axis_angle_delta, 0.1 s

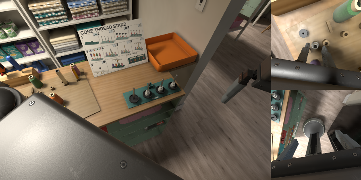R 362 -136 1269, 0 0 -100, 0 -100 0, 110. L 118 842 938, 19 7 -98, 36 -93 0, 36. Base. Head 29 54. Camera 114 36 1526, 51 29 -81, 49 -87 0

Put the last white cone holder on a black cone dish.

right position: 0.0 0.0 0.0; rotation: -0.12 -0.99 0.08 0.1
left position: 0.1 0.0 -1.7; rotation: 0.41 -0.85 -0.32 0.1
base: 0.0 0.0 0.0
